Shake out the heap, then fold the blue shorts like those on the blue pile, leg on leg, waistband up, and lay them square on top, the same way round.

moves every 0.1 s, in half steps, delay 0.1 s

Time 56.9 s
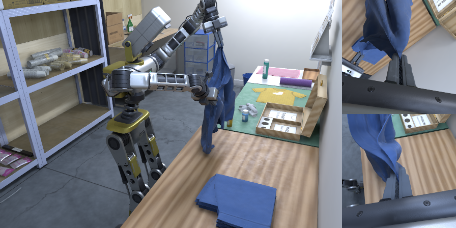C526 R544634565548569554585481450003e447585521 L559582616531592475594475525003e526567691

R476446476479508500500e467468506 L504504514485468508500e501502523
R476446478479508502500e470470509 L502506513485470508500e499504523
R477444480479508502500e474476509 L502506513485470508500e499504523
R479444481481506500500 L504504514487468508500e499504523
R479442481481506500500 L506504514487470507500e497502522
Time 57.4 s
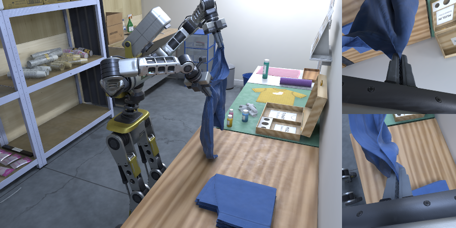C526 R538619558551578536581471449003e439577523 L560583619532590471583488554003e526568697

R478444483481508500500 L504506514487470507500
R479444487481508500500e486482512 L503504516486470506500
R483444488481506500500e491484510 L502504513487472507500
R483446488483506501500 L503504511487474507500
R484446491484506499500 L503504511487476507500
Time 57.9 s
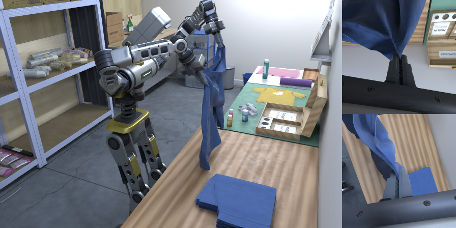C526 R532604554552583518578462450003e435571527 L561585623535589469565501576003e526569703

R485448493485506500500e498488512 L502504513490478505500
R487452496485506500500 L503504511490478505500
R489456496487504500500 L504504508490478505500
R490456499487504500500 L503502509490480505500
R490460499487504500500 L501502509492484504500
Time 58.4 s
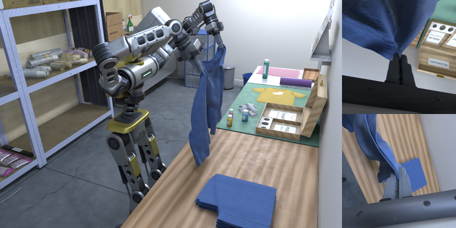C526 R528589552552585503575455451003e434566531 L562586626537587468546513588003e525570707

R494476500e503494505
L499500502500496500500
L500500500500498500500
hold
hold
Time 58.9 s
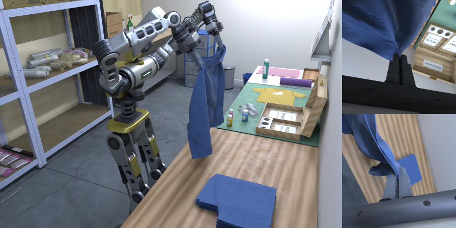C526 R527586552552585499575454452003e435565532 L562586627538587468542515590003e525570707

hold
R497498497 L501498504
R493496496 L499496508
R491492495 L498492512
R489492494 L498492512
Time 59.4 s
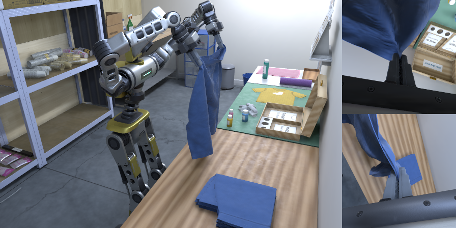C526 R526585552552585499575454452003e434565532 L562586628538587468542515590003e525570709

R490492493 L500492513
R490492493 L500494515
R490492493501502498500 L500494515
R490494491 L502494513
Re498508493
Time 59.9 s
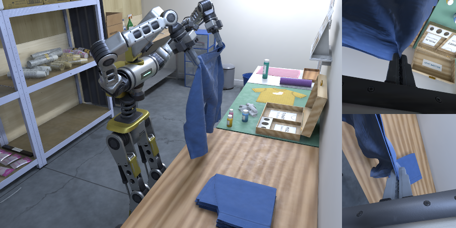C526 R524584551553585500574453452003e432566531 L562584631538586467543516589003e524571710

L503500509502498501500
hold
R496498492
hold
hold
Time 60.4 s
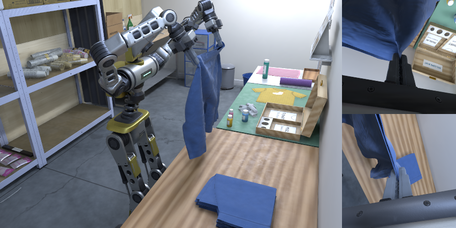C526 R524584551553585500574454452003e432567530 L561584631537587466543517589003e524571711

hold
hold
L506500508
hold
hold
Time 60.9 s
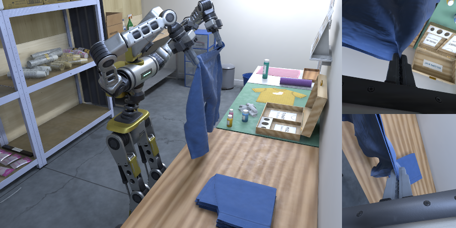C526 R524584551553585500574454452003e432567530 L562584631537587466543517589003e524571710

hold
hold
hold
hold
hold
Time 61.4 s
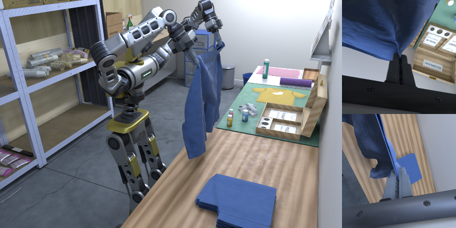C526 R524584551553585500574454452003e432567530 L562584631537587466543517589003e524571710

hold
hold
hold
hold
hold
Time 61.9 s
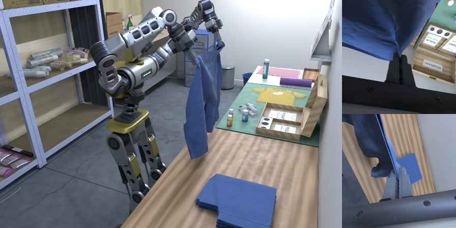C526 R524584551553585500574454452003e432567530 L562584631537587466543517589003e524571710

hold
hold
hold
hold
hold
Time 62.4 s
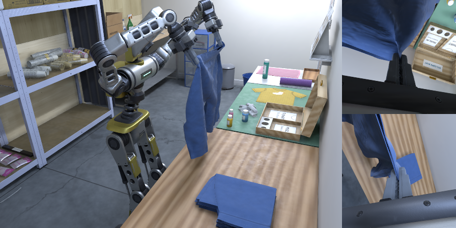C526 R524584551553585500574454452003e432567530 L562584631537587466543517589003e524571710

hold
hold
hold
hold
hold
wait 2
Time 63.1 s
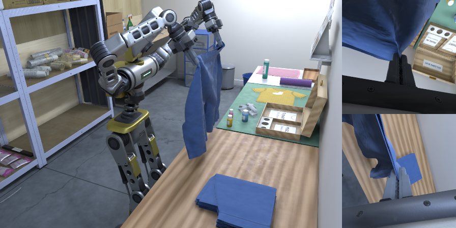C526 R524584551553585500574454452003e432567530 L562584631537587466543517589003e524571710

hold
hold
hold
hold
hold
R501498503 L499502497
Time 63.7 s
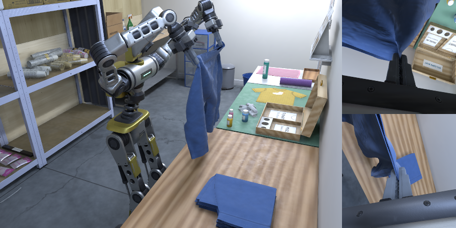C526 R524584551553585500574454452003e432567530 L562584631537587466543517589003e524571710

R510492509 L497496489e494486486
R518462504 L509464484e491476468
R525430493 L522430484e491470449
R531418489 L528418484e490468438
R533416487 L530416484e487468429
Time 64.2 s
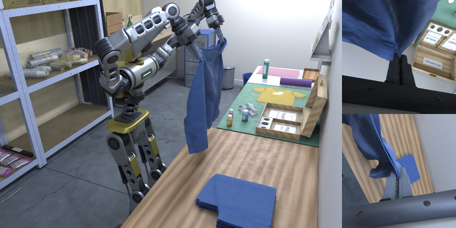C526 R528573551553585500574454451003e440562537 L564574627537587468542515589003e523565700

R531416487 L531416482e482470417
R522438490499500497500 L521438488e484480432
R510474495 L509474497e491492470
R491512503 L492512506
R469546513 L470546516
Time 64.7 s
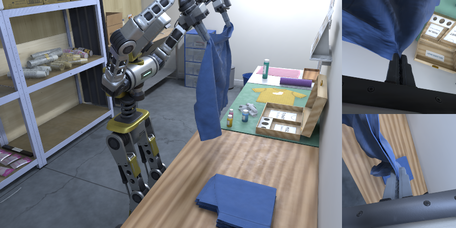C526 R533560549553585499574453452003e448559545 L569560625538587468542515590003e520561689

R456564520 L455564522
R453568523 L453570523
R454570521 L455570522e501526570
R455570522 L455570522e497524562
R460560519e469530465 L459560518e499522550
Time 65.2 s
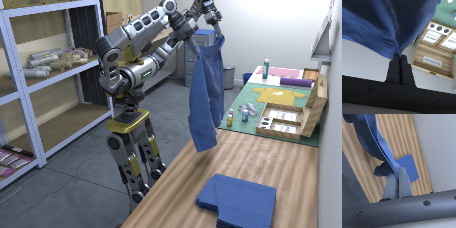C526 R521579555554584499574453452003e431565532 L557579631538587467542515590003e522568710

R477532512e488522477 L475534511
R500500500 L500500500
R523464488 L525464489
R538438480 L540438481
R545430478 L545430478
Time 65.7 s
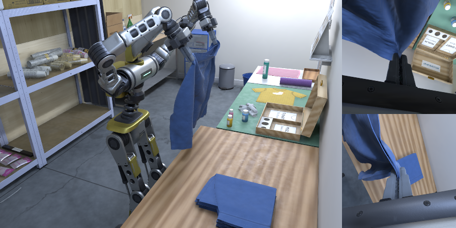C526 R521578554553585499574453452003e435565532 L557578630537587468542515589003e522567707

R546430479 L546430479
R546428479 L546428481
R545430478 L544430480
R528452486 L530454486
R508484494 L509484497
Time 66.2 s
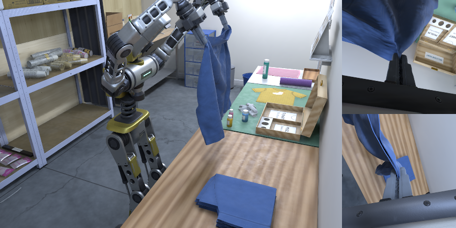C526 R534560549553585500575454452003e450560545 L569560625537587468542515589003e521561686

R484518505 L484518510e500502540
R464550516 L465550518e506512580
R454566521e434518450 L455568522e508524587
R454570521e438520457 L454570521e507528578
R455570522 L454570521e504528566
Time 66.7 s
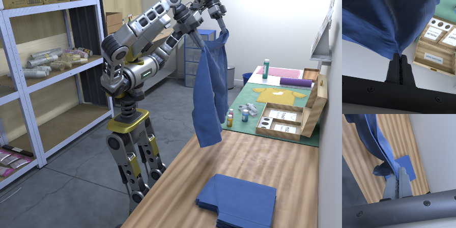C526 R527570552553584499574453452003e437563535 L563570628538586468542515590003e522565703

R455570522 L454570521e502528559
R463556518 L463556518e501522544
R481526509 L482528511
R505492497 L504492499
R530458486 L527458488
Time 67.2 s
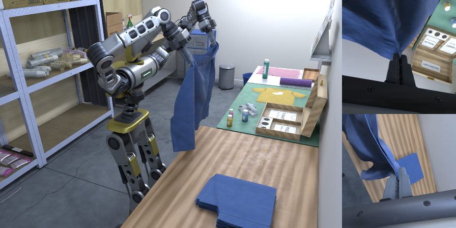C526 R518583556553585499574453452003e430567529 L554584632538587468542515590003e522569712

R541436482 L542436480
R545428478 L546430479
R545428478 L545428478
R545428478 L545428478e487470422
R542434480 L542434480e482474417
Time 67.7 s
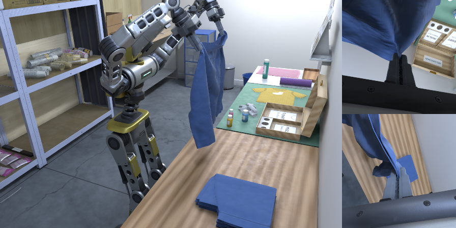C526 R531564550553585500574454452003e445561540 L567564626537587468542515589003e521562694

R525458489 L525458489
R505490497 L506490500
R479526508 L482526511
R461554517 L462556520
R454568521e434520450 L455568523
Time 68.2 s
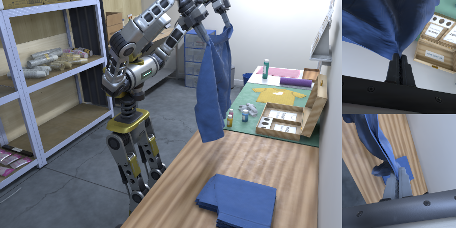C526 R531563550553585499574453452003e444561539 L567563626538587468542515590003e521563696

R454570521e439520460 L453570523
R455570522 L454570521e500524565
R455570522 L455568522e498524558
R466552514 L465550516e500520540
R486520506 L486522506e499508516
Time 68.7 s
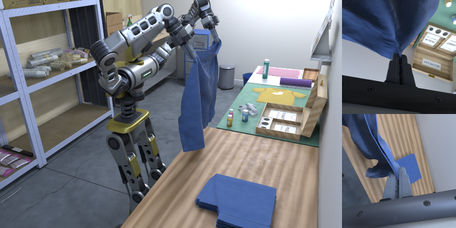C526 R518583556554584499574453452003e430568529 L554583632538587467542515590003e522569713

R514502494 L515504492
R542500480 L542500480
R542500480 L542500480
R522500490 L522500490
hold
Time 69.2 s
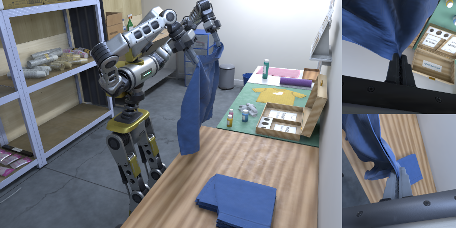C526 R525584553553585500574454452003e435567530 L561584629537587468542515589003e524569708

hold
hold
hold
hold
R498498499
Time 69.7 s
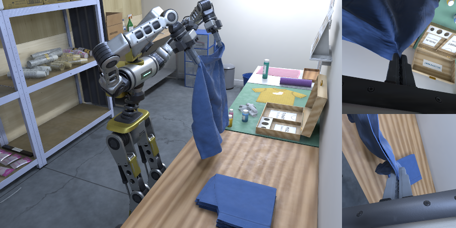C526 R525584553553585499574453452003e435567530 L561584629538587468542515589003e524569709

hold
hold
hold
hold
hold
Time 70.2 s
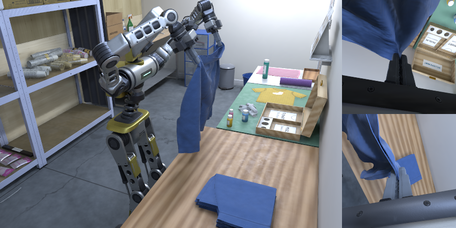C526 R525584553553585499574453452003e435567530 L561584629538587468542515589003e524569709

hold
hold
hold
hold
hold
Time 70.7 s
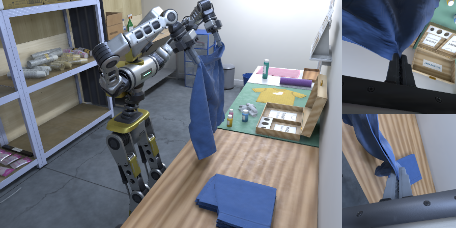C526 R525584553553585499574453452003e435567530 L561584629538587468542515589003e524569709

hold
hold
hold
hold
hold
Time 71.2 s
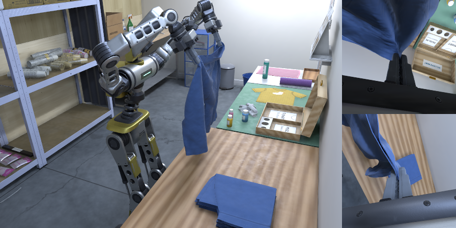C526 R525584553553585499574453452003e435567530 L561584629538587468542515589003e524569709

hold
hold
hold
hold
hold
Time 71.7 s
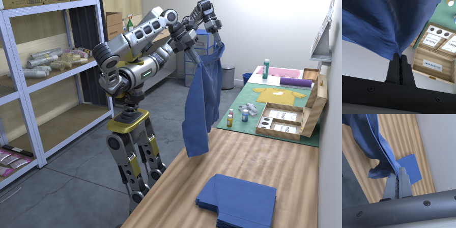C526 R525584553553585499574453452003e435567530 L561584629538587468542515589003e524569709

hold
hold
hold
hold
hold
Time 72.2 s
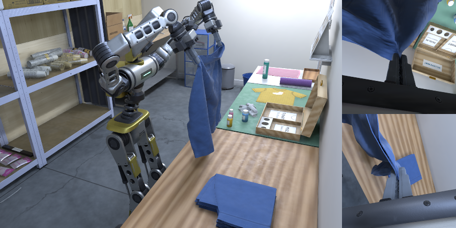C526 R525584553553585499574453452003e435567530 L561584629538587468542515589003e524569709

hold
hold
R487498507499500502500 L487500507501500503500
R475498513501500503500 L475500513
R468498515503500503500 L469498518501500503500
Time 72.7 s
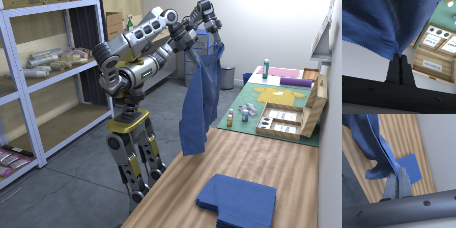C526 R523584554552585499575454452003e433567530 L559584630537587468542515590003e524570710

R466500514503498505500 L467498517503502505500
R466500514503498505500 L467500517502502507500
R467500517503498505500 L467500517503500505500e488498517
R465500518503498505500 L465500518503500505500e486496517
R463498518503498505500e492508491 L464500520503500505500
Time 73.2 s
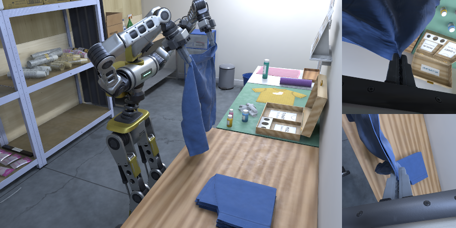C526 R513584559548588502577459452003e429568529 L549584635533589469542515589003e521569714

R464498516503498505500 L464500520502500507500
R465502516502498507500 L465500518504500508500
R463500518502498507500 L465500518505502506500
R461498517503498505500 L462500520503502505500
R461500517505500506500 L462500520502500507500
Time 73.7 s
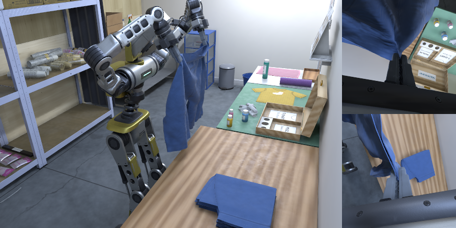C526 R504584563544590505580464452003e426570527 L540584639528592471542515589003e519570718

R463500518504498508500 L463500518504500508500
R462500520504498508500 L462500520504502508500
R463500518502498507500 L462500520504502508500e488498513
R463498518502498507500e499508496 L464500520504500508500e486498512
R463500518504498508500 L465502518504500508500
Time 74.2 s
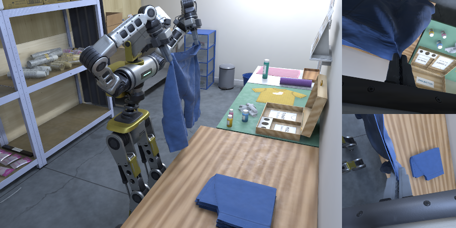C526 R494584568538592508583470453003e423571526 L530584645521594474542515589003e516570721

R463508518505498510500 L463506518503502509500
R460514519505496510500 L460512519505502510500
R458524520505496512500 L458524520505502510500
R459534518507498513500 L459534518507502513500
R463542518507498513500 L463542518507502513500
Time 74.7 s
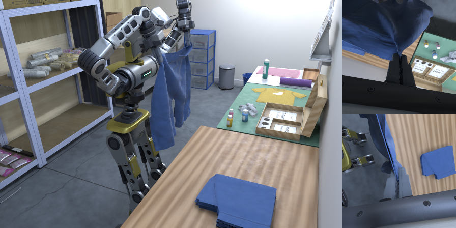C526 R482588573529595512586480454003e420574524 L519589650513597478543515589003e516572725

R468546515507496511500 L468546515505502512500
R477546512505496510500e489518488 L477546512505500512500e501516517
R486540506503498509500e492512491 L487542507505500510500
R493524502503498505500e497508495 L495526503
Re499504497
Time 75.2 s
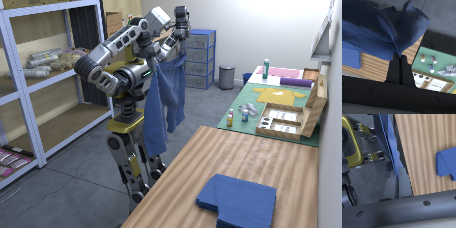C526 R476600576520596517589490455003e418578521 L512601653503598482542515590003e516576728

R500500500 L500500500
hold
R500502500 L500502500
R500518500501500503500 L500516500501502503500
R500538500503500505500 L500536500
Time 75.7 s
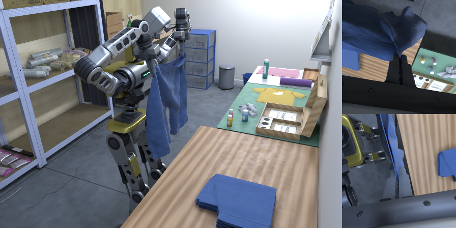C526 R476602576519597518589491455003e418579521 L512603653502598482542515589003e517577729

R503548499 L500548500501500503500
R503550499501500503500 L500550500501500503500
R500550500503498503500 L502550501501500503500
R501550498 L502550501501500503500
R503550499501500503500e495516494 L503550499501500504500
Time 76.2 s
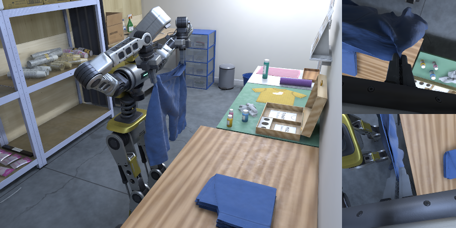C526 R476616576516597520590494456003e418585517 L512617653500599484542515589003e520582731

R503548499501500503500e495512494 L503548499e503516505
R503544499 L503546499501500503500e503510503
R503542497 L505544497
R506542495 L507542498
R508542496 L508540496
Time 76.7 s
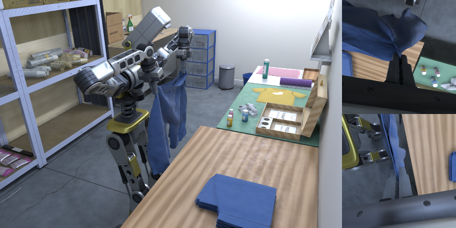C526 R477629575515597520590495456003e418589516 L514630652498599484542515589003e521587732

R509540497 L510540495
R512538495 L512540495
R514536494 L514538496
R513536492 L514536494
R513536492 L515534492
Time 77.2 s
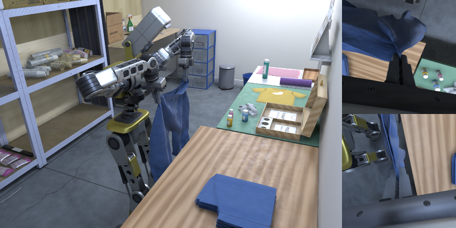C526 R481639574515597520590495456003e420593514 L517640651498599484542515589003e524591731

R515534492 L515532492
R517532493e511502499 L517532493e507502492
R517530493 L517532493
R516528490 L517528493
R516528490 L517526493
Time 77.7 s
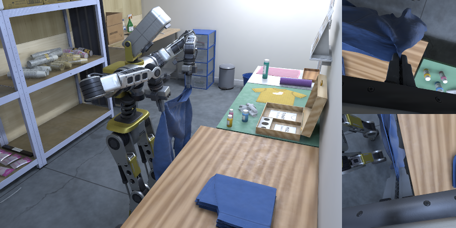C526 R485650572515597520590495456003e423595513 L522650648498599484542515589003e527593729

R517526493 L518526491
R516524495 L515526492
R515522492 L514524494
R513520492 L514520494
R508514496 L509512497
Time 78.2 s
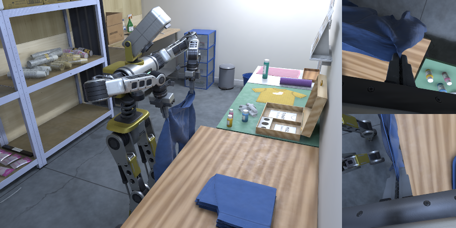C526 R489656570515597520590495456003e426597513 L526656647498599484542515589003e530595727

L503504499
hold
hold
hold
hold
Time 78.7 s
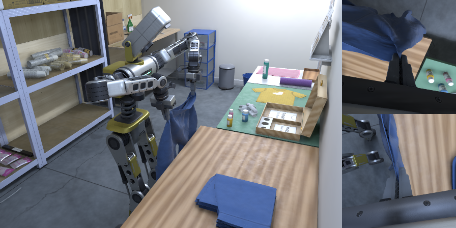C526 R490657570515597520590495456003e427597513 L526657646498599484542515589003e530595726

R500498500
hold
R501498498
hold
R500498500
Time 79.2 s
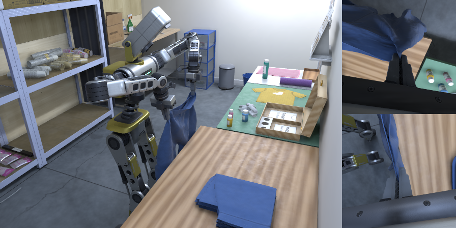C526 R490657569515597520590495456003e426597513 L526657646498599484542515589003e530595726

hold
hold
hold
hold
hold
hold
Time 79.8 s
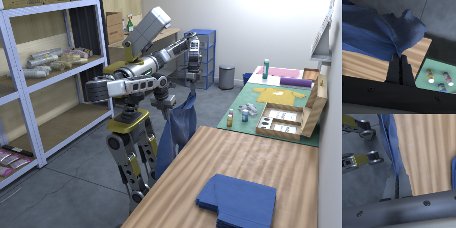C526 R490657569515597520590495456003e427597513 L526657646498599484542515589003e530595727

hold
hold
hold
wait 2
R503514499 L503512499
R503528499 L504528499
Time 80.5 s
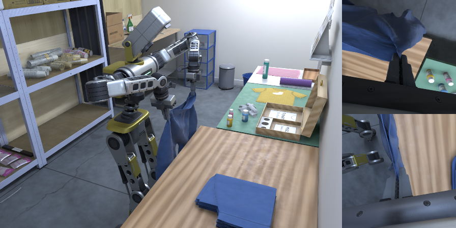C526 R490658569515597520590495456003e427597513 L527658646498599484542515589003e530595726

R505534497 L505536497501500498500
R507536498e511504499 L508536496
R509538497499500497500e513504500 L509536497e508506494
R510538495e511508497 L512538495499498497500e507504490
R513538493 L513540493
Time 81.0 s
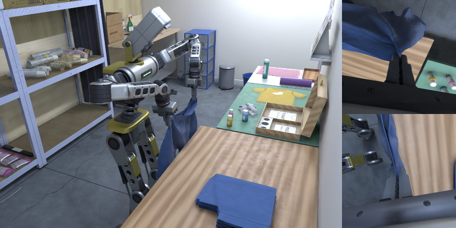C526 R492667569516597520590494456003e430600512 L529668645499599484542515589003e533598724

R515538492501500498500 L514540494
R518540491 L517538493
R518540491499500497500 L519538491499500497500
R520538490 L522538490
R525538487499502497500 L526538489499498497500
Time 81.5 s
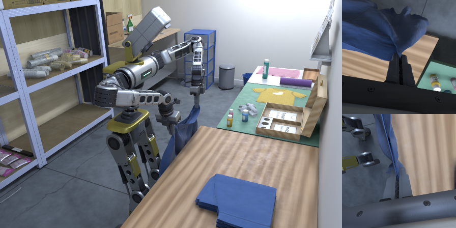C526 R497679567517597519590493456003e436603512 L533679643501599484542514589003e536602720

R532538485499502496500e523526501 L532538485497498495500
R536538484499502496500e523528499 L535538484497500495500e513530485
R540536481497502495500 L540536481497500495500
R542534480497500495500 L544534480
R545530478499500496500 L546530479497498495500
